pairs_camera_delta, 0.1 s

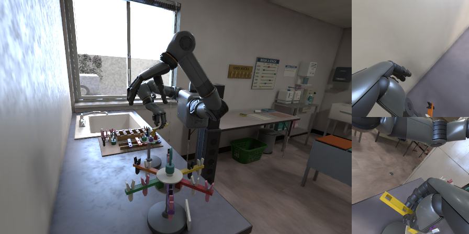R -93 50 975, 1 97 26, 80 15 -59, 12, tips 16 32 123, 25 61 125, 6 61 124, -13 42 56. L -96 -59 609, -6 96 28, 97 -1 25, 96, tips 17 13 122, 29 -106 123, 6 -107 125, -18 -107 121. Base. Camera 535, 6 -96 -28

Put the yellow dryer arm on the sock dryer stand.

R: position x=+0 y=+6 z=+2 grip=-12 thumb thumb_x=+4 thumb_y=+25 thumb_z=-10 index index_x=-1 index_y=-14 index_z=-5 middle middle_x=+0 middle_y=-11 middle_z=-4 ring ring_x=+0 ring_y=+0 ring_z=+0 | L: position x=+0 y=+0 z=+0 | base forward=+0 left=+0 turn_left=+0.0
